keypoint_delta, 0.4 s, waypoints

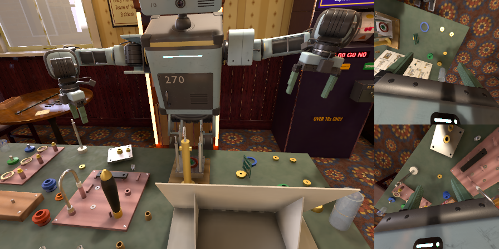R -467 352 757, -1 100 0, 78 1 -63, 70. L 394 241 648, -15 99 3, 99 15 -5, 110. Base. Camera 1346, -2 47 88, 100 5 0

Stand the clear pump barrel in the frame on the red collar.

R500500500 L543527478442514509456458499
